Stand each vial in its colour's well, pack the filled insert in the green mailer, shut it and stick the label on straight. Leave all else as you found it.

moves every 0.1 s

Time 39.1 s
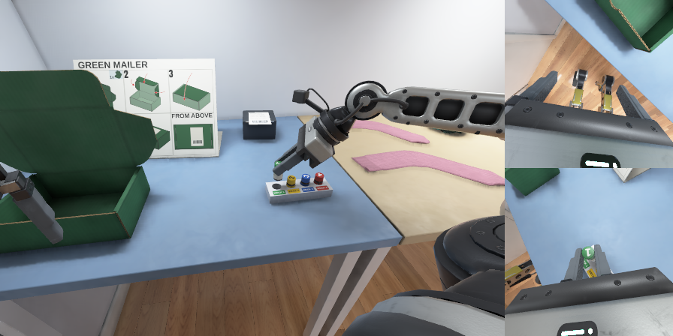C535 R514568349436576515522500597021e609524300 L426555283500600500581500559110e422469217 E464535

R498521501
R500517500
R500512499
R501512499
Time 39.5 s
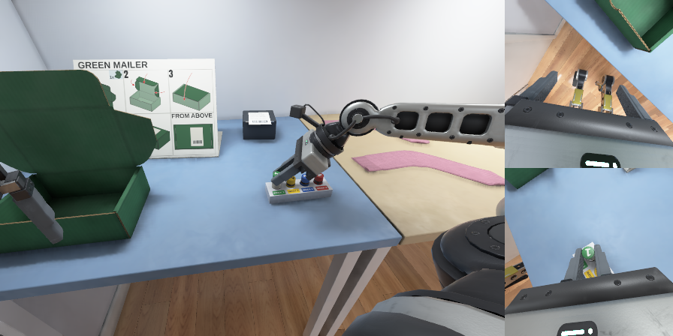C535 R513576349436576515522500597021e608525301 L426555283500600500581500559110e422469218 E464535

R500515500
R500510500
R500503500
hold
hold
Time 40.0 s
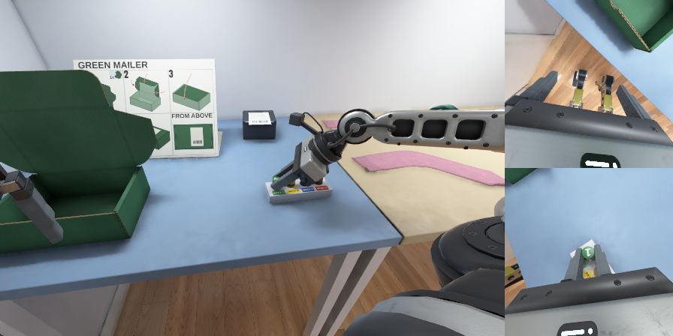C535 R513579349436575515522500597021e608525302 L426555283500600500581500559110e422469218 E464535

R500501500500500500510
R500501500500500500506
hold
hold
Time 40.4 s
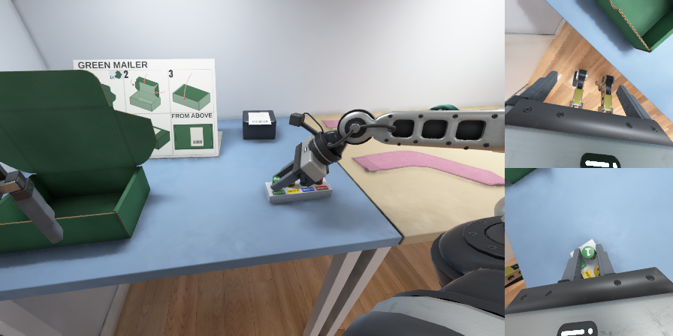C535 R513579349436575515522500597027e608525301 L426555283500600500581500559110e422469218 E464535

R501491501
R502475501
R505470500500498497540
R509481499499494492540
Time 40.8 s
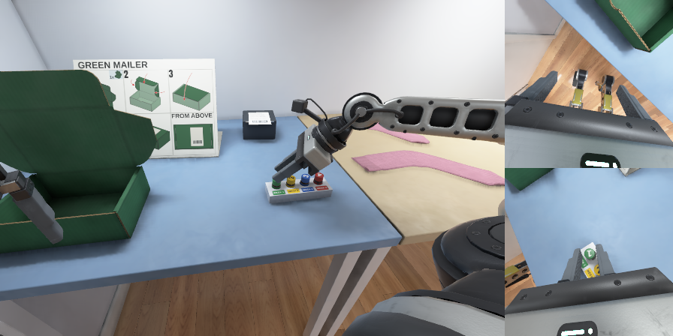C535 R515571349437577514521499598029e608524300 L426555283500600500581500559110e422469218 E464535

R511492500499490489540
R512498500500489488500
R513500500500489487500
R514501500499489486500
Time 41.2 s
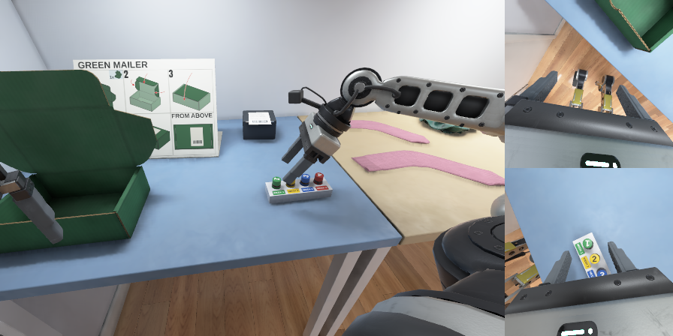C535 R520569349450587505506498600069e606527305 L426555283500600500581500559110e422469218 E464535

R514501500499489486500
R513501500500490487500
R513505500500491488500
R513511500499491490500
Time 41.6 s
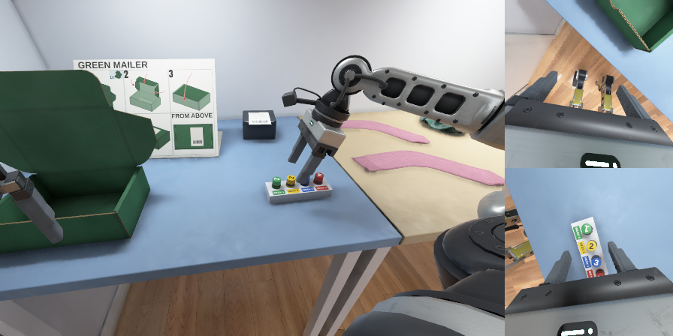C535 R526570349468595498490499599069e602531310 L426555283500600500581500559110e422469218 E464535

R510511500499494493500
R505506500
hold
hold
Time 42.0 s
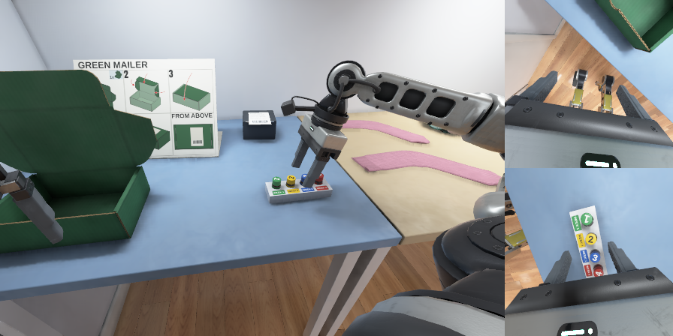C535 R529573349474597496484500599069e602532311 L426555283500600500581500559110e422469218 E464535

hold
R500512500
R500525501
R500528501
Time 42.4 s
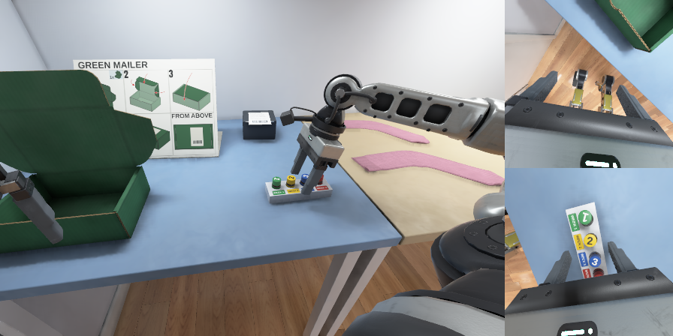C535 R529580349474597496484500599069e602532311 L426555283500600500581500559110e422469217 E464535

R500524500
R500514499
hold
hold
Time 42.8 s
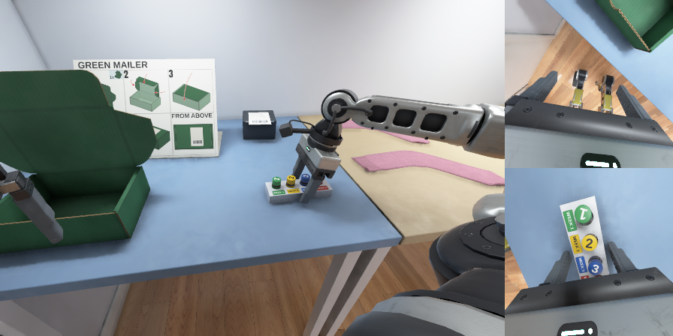C535 R529585349474596496484500599069e602532310 L426555283500600500581500559110e422469217 E464535

R500500500501500500476
hold
hold
hold
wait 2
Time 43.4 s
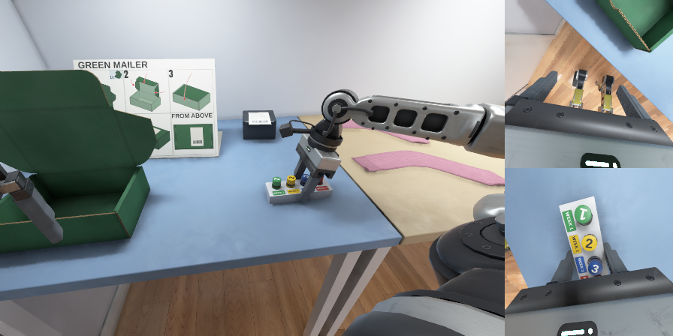C535 R529585349474597496484500599052e602532310 L426555283500600500581500559110e422469217 E464535

R500500500500500500490 E508492
E530472
E555448
E569435
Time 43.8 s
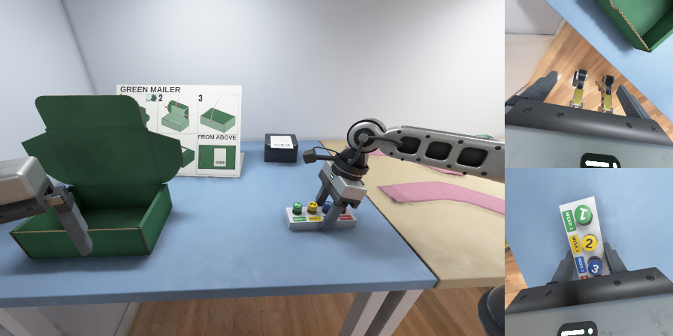C527 R545588343474597500499500600052e613534294 L435557292500600500588500547110e421472228 E472527

E560443
hold
hold
hold
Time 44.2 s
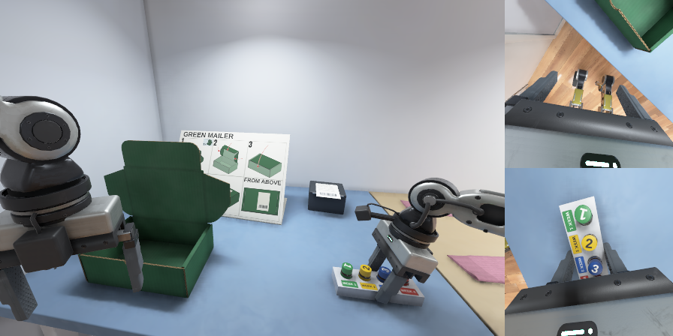C518 R564591333474597504515500599052e622538274 L446561301500600500595500532110e422475240 E482518

hold
hold
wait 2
R499477501
R496455501
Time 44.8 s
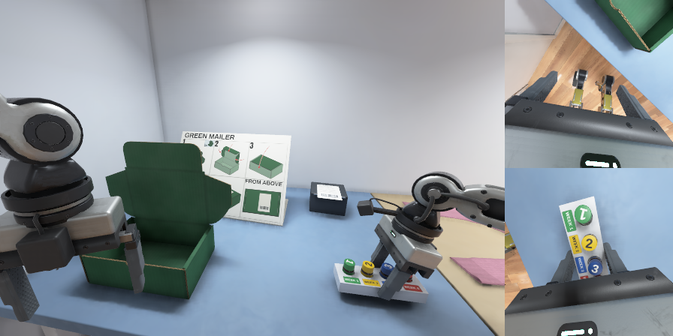C518 R564588333474596504516500599052e622538273 L446561301500600500595500531110e422475240 E482518

R482454502
R465467504
R453481506e474522546
R448491507e469519546
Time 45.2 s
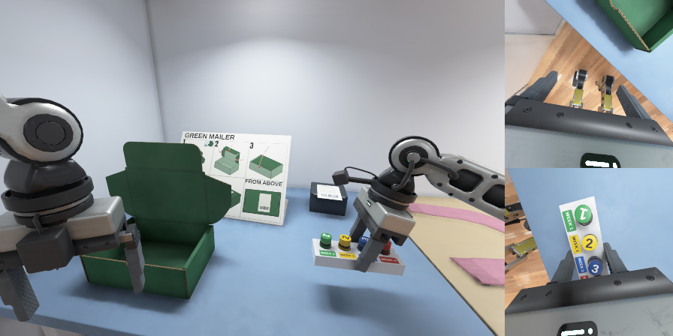C518 R548573335475597504516500599052e615546287 L446561301500600500595500531110e422475240 E482518

R446495507500500500500e463516545
R446496506e459512542
R445496506e458507537
R446496506e456504533
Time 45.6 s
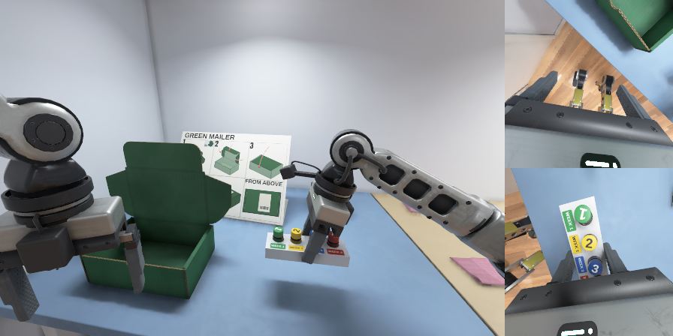C518 R524571337475597504516500599052e598551306 L446561301500600500595500531110e423475240 E482518

R446495506e459495528
R446495506e457490525
R446495507e456493521
R446496506
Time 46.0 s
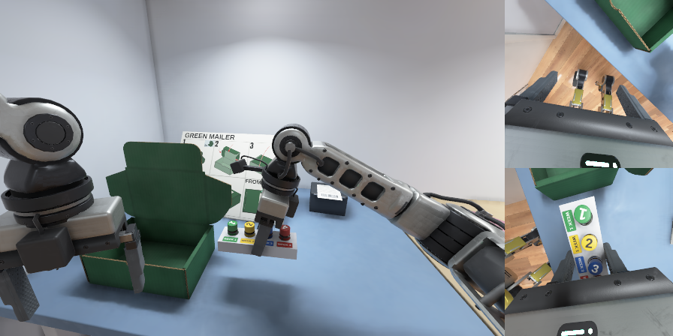C518 R500569340475597504516500599052e578548317 L446561301500600500595500531110e423475241 E482518

R446496506
R447496507
R447495507
R446495507
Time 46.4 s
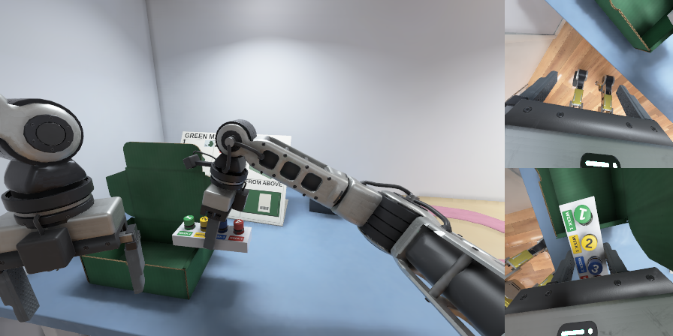C518 R477567343475597504516500599052e556545322 L446561301500600500595500531110e423475241 E482518

R446495507
R446496507500500501500
R446496507
R448498508
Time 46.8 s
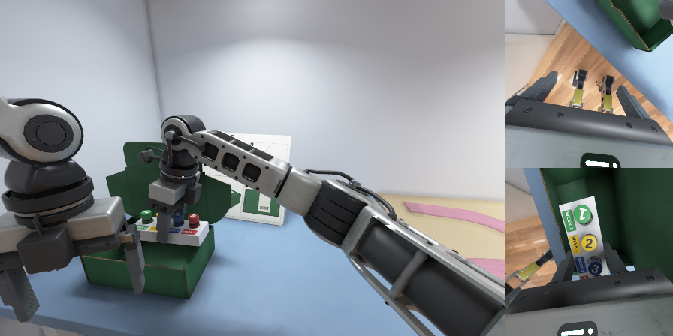C518 R453566345475597503516501599052e533539319 L446561301500600500595500531110e423475241 E482518

R459508511
R472518513
R487514510
R497505504
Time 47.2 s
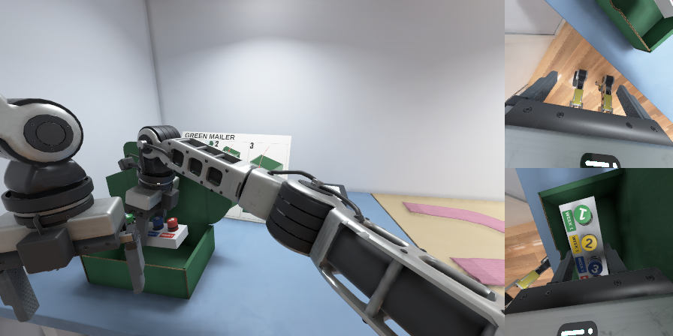C518 R443571349475597504516500599052e518536313 L446561301500600500595500531110e423475240 E482518

hold
R501500501
R500503501
R499517500
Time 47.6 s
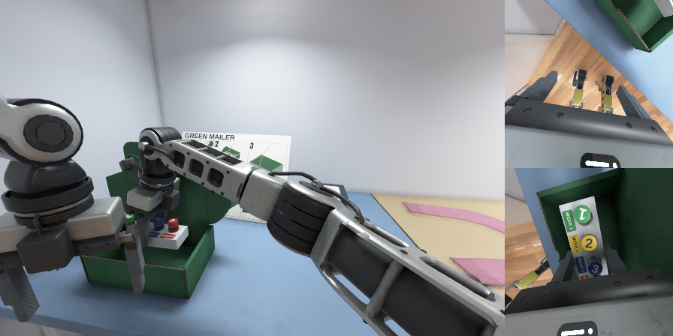C518 R443572349474597504516500599052e518537314 L446561301500600500595500531110e423475241 E482518

R499531499
R500538500
R501536500
R501527500
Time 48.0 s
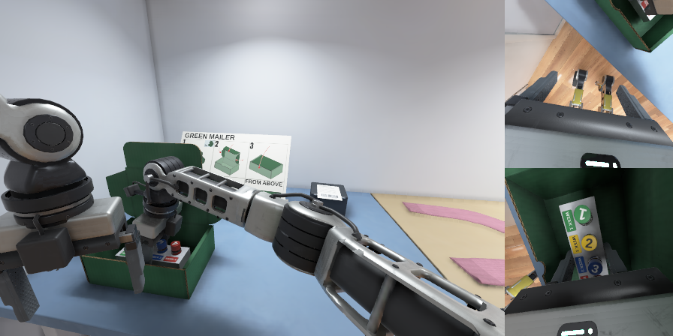C518 R443586349474597504516500599052e520545314 L446561301500600500595500531110e423475241 E482518

R500517500
R500508500
hold
R500501500
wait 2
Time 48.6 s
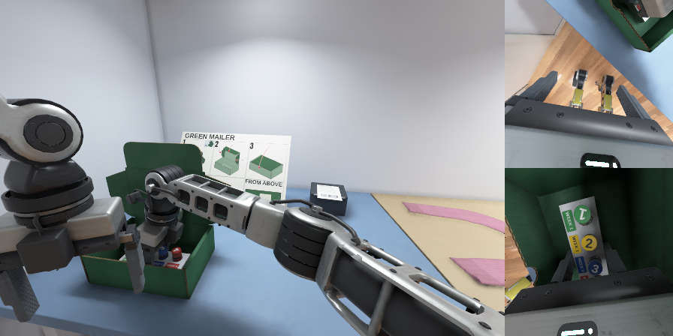C518 R443591349474597504516500599052e520548314 L446561301500600500595500531110e422475241 E482518

L499500501501501500500
L498500504502502501500
L495499509504503501500
L493498513507506502500
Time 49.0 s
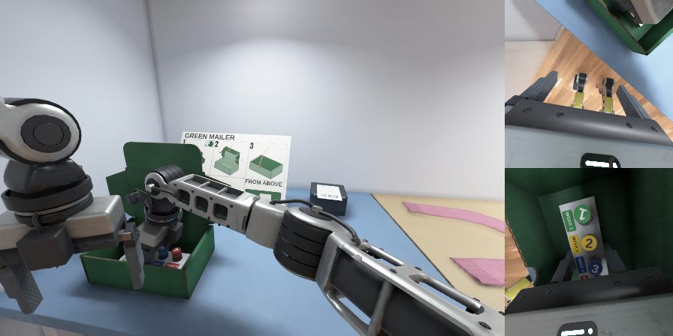C518 R442591349474597504516500599052e520548314 L445561303499600503596500529110e422475241 E482518

L491498517509508502500
L490496521511510503500e490504498
L488494526514512504500e488505497
L487492529516514505500e488505496
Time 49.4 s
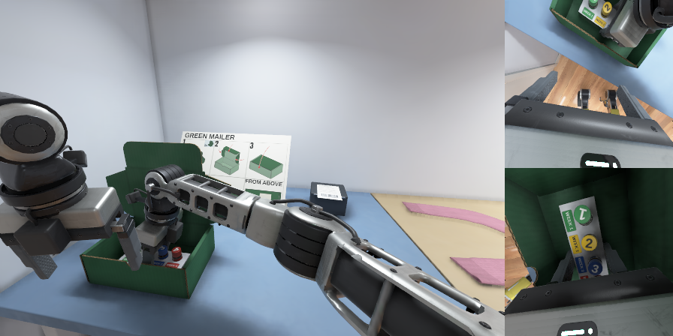C518 R443591349474597504516500599052e520547314 L440558314496597524599501511110e418477240 E482518

L488489532518516506500e487505496
L488485534520518507500e486505496
L489481535521520508500e485505495
L491477535522522510500e484507495
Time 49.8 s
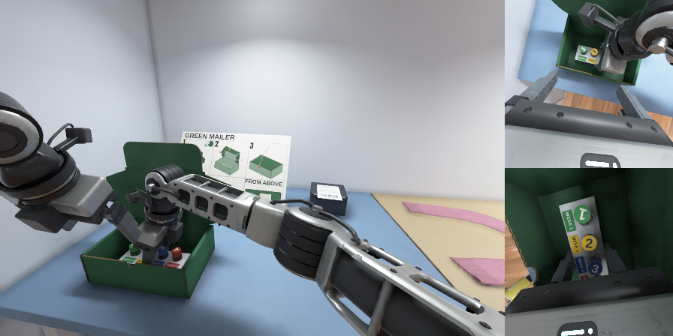C518 R443591349474597504516500599052e520548314 L436553327496587548599511488110e412479238 E482518

L494473535524524511500e483508494
L497470532525525512500e483509493
L500467528525525514500e483509492
L503464523526526516500e482510492
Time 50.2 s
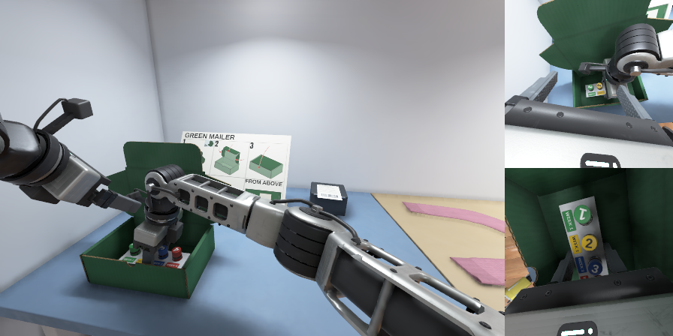C518 R443591349474597504516500599052e520547315 L434538342507561579581542460110e404483235 E482518

L505464518526527517500e482511491
L508465511526527519500e482513491
L510467504526527520500
L512470497526527521500
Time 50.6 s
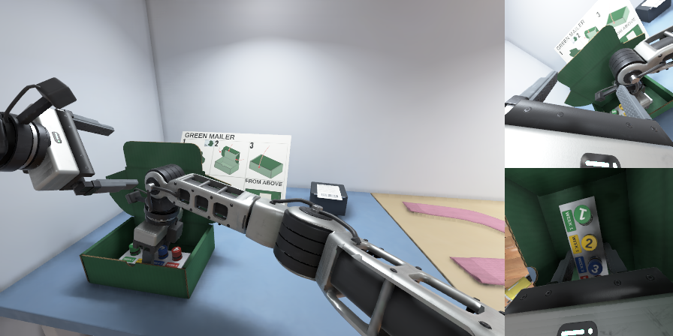C518 R443590349474597504516500599052e520547314 L438524346527536590550574456110e397488232 E482518

L512475491525526523500
L512482486524525524500e483515491
L512489482524525525500e483517491
L509497479523523527500e484518492
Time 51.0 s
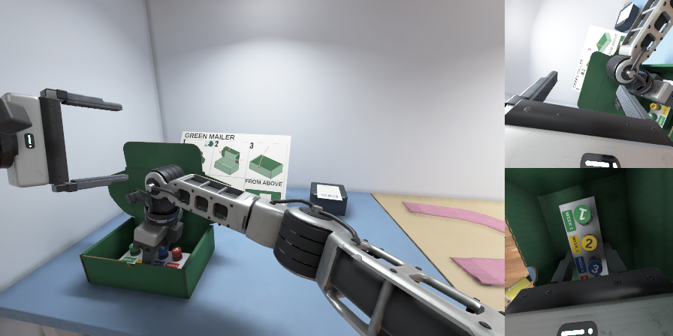C518 R443591349474597504516500599052e520547315 L443516339554516582498598482110e389495227 E482518

L506503479523521529500e486517492
L503509480522519529500e487516493
L500514481521518529500e489515493
L498517482521516529500e490515493
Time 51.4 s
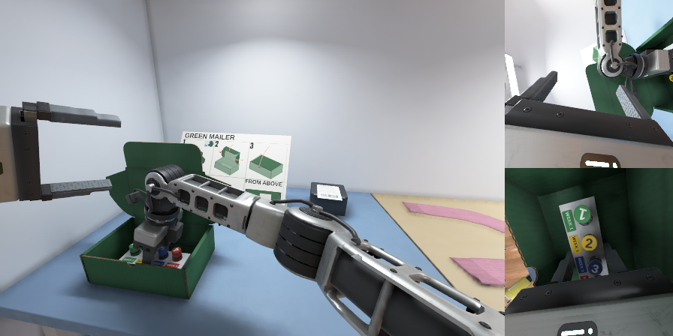C518 R443591349474597504516500599052e520547315 L445521330569519570455587521110e384502224 E482518

L495519484520515527500e491515494
L494520485517514526500e492513494
L493520487515512524500
L492519488514511521500
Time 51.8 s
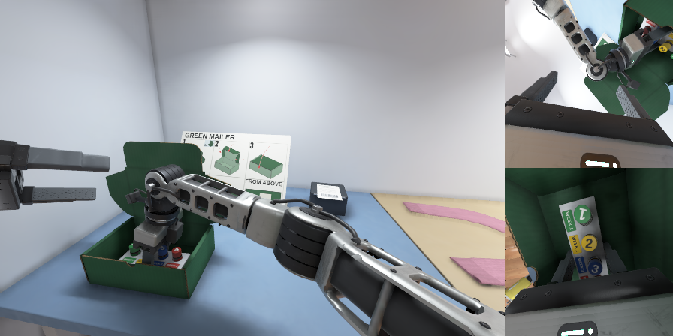C518 R443591349474597504516500599052e520548315 L442529323573529562434555551110e380508221 E482518

L491518490512510519500
L492517492510509517500
L492514494508507514500e496509497
L493512495506505511500
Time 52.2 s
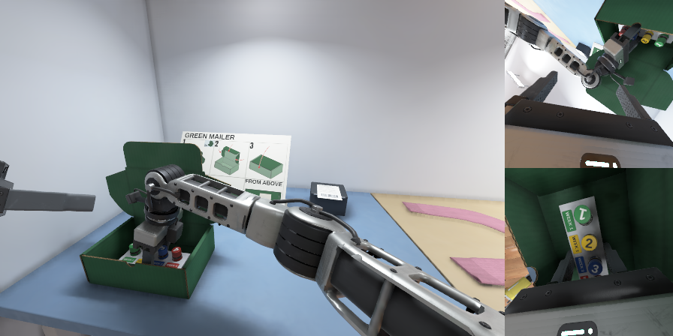C518 R443591349474597504516500599052e520547314 L438536320572537558431531566110e378511219 E482518

L495508496504504508500
L497505497503503505500
L498503499
hold
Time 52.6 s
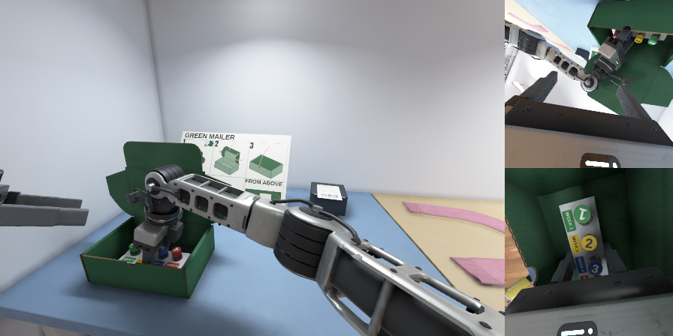C518 R443591349474597504516500599052e520547315 L437538319572540557432524569110e378513218 E482518

L500500500500500500500
hold
hold
R500501500500500500517 L499498486497499508460e501495488
R500498500 L497495472495497515460e502492476
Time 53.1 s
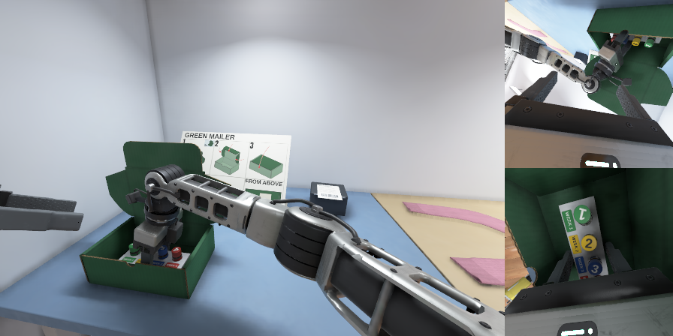C518 R443591349474597504516500599060e520547314 L437538316570544557430522569110e378512216 E482518

R500479500 L496493466494496518460e502494473
R500457500 L495495466494496518460e502498478
R502448499 L495495467494496518460e501501482
R506449498500500500462 L495494467494496518500e501501487
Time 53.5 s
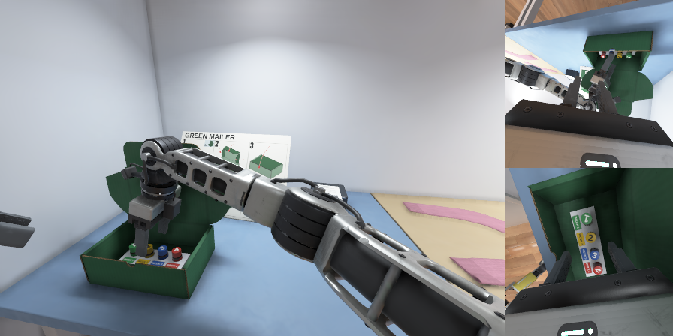C518 R443576349474597504516500599069e519540314 L435535302551565556422507563030e378511206 E482518

R516453497499502499500 L495494470493496518500e502498493
R526457495498504497500 L496494474493496518500e503494500
R533462493497505497500 L499494479494497519500e505488506
R537465493497505497500 L500494484494498518500e507483511
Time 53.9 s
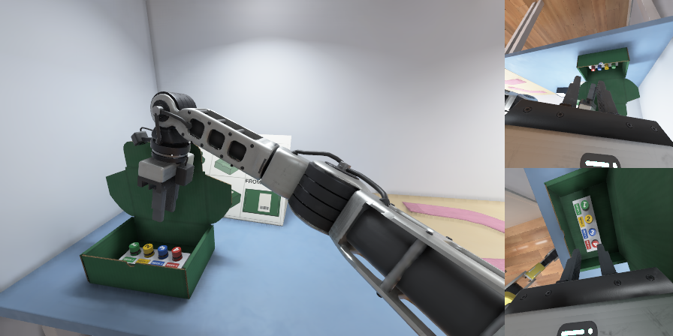C518 R455555347478597503522502598031e526531317 L433532290525582551419488558030e380509204 E482518

R540468495497505497500e529482506 L504492491494501517500e509479516
R541469498497505497500e533474504 L508490498494506516500e511477523
R543473505498502500500e539475503 L512489513495510515500e514475534
R543479512500499503500e543481502 L513491528495511514500e519474542
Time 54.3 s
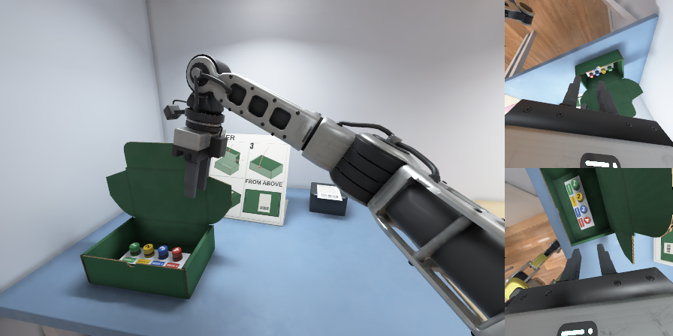C518 R471543347480598502526504596031e541522319 L436528290510589544427476565030e384500215 E482518

R541487522503496506500e543491501 L506496541495511514500e522478543
R538493529504494509500e539502501 L496501547497512513500e520486540
R531502530504493509500 L488504546499514510500e511497532
R524509527504494507500 L484506542501517506500e503506524
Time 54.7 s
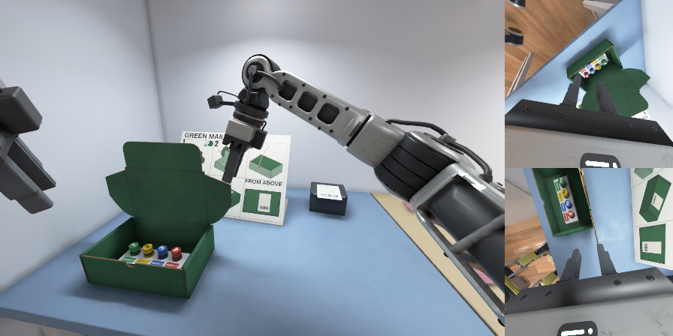C518 R487540358468595504518502598031e558521319 L435528309501593538446468578030e392493232 E482518

R513508516503497504500 L479508541503518505500e499511521
R504503505 L476510543503518505500e499513521
L473511544503518504500e501514523
L471512545503517504500
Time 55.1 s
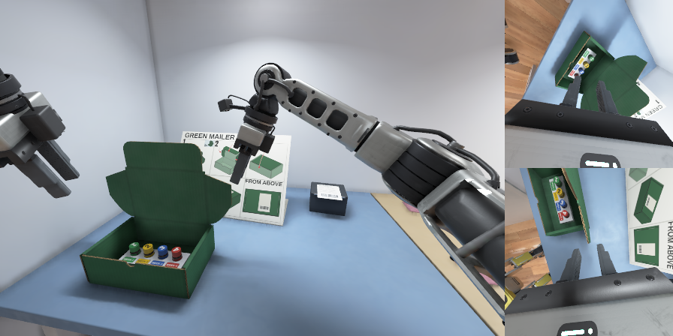C518 R491542362465593506516500599031e561523320 L424532330506591540475462589030e393498242 E482518

L470512545503517505500
L470512545502517505500
L469513545502516504500
L470514544503515504500
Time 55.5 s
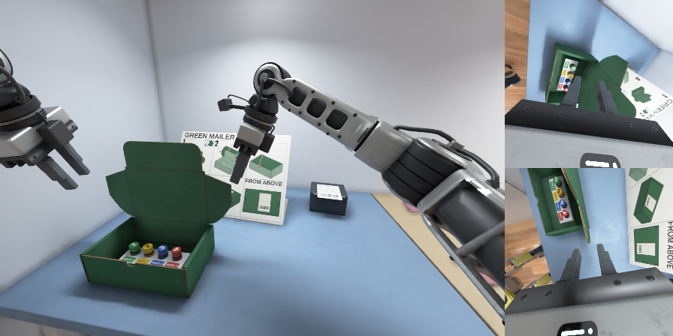C518 R491542362465593506516500599031e561523320 L413537347510591540497460592030e397506256 E482518

L475516540503513504500
L481517535502511504500
L488513523501507502500
L495506509501502501500
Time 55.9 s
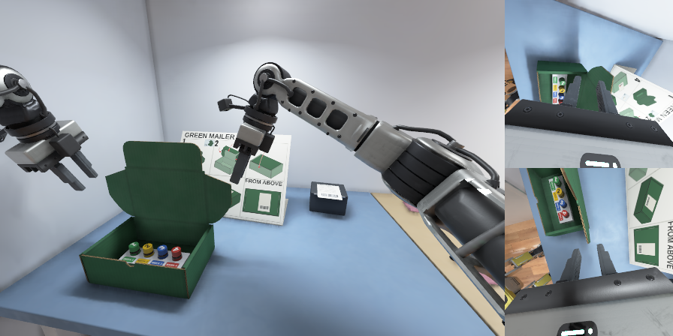C518 R491542362465593506516500599031e561523319 L404544361513591540515459590030e408514270 E482518

hold
hold
R498506501
R495512501
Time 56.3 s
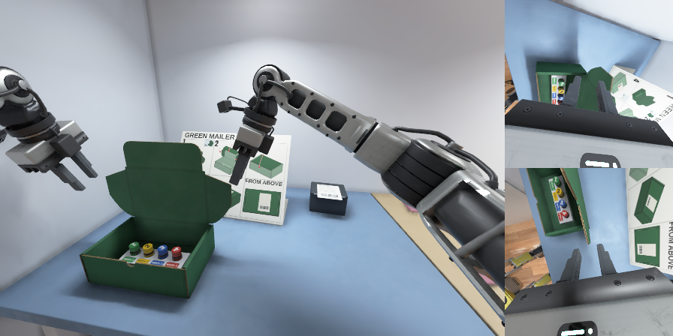C518 R490544362465593506516500599031e561524320 L404544362512591541514458590030e408514270 E482518

R493516500 L499500500
R493519501
R493521501
R493519501
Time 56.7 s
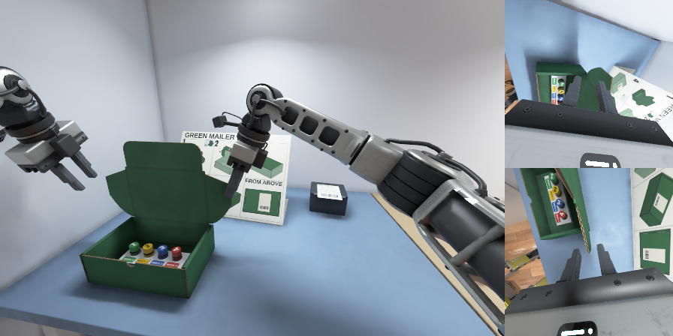C518 R487552362465593506516500599031e561528321 L404544362512591541514458590030e408514270 E482518

R495512501
hold
hold
R500499500500500500469
hold
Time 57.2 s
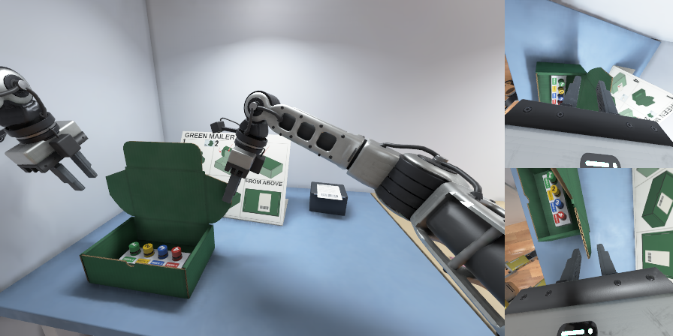C518 R486554362465593506516500599031e560529321 L404544362512591541514458590030e408514270 E482518

R500500500
hold
R500500499501500500500
R499501494508500499500
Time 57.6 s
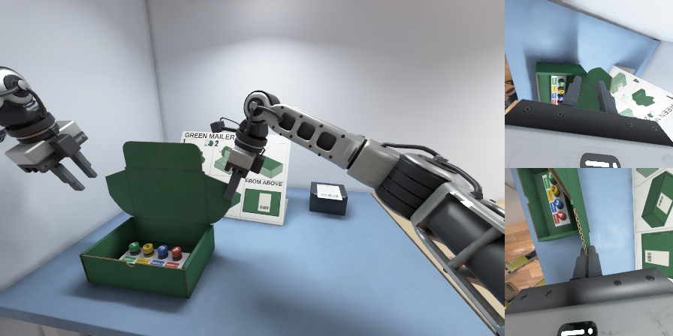C518 R486554362465593507516499599002e561529321 L404544362512591541514458590030e408514270 E482518

R499501489515500498500 L500501500
R498503486518500497500
R498503486518499497500
R498504487518499497500
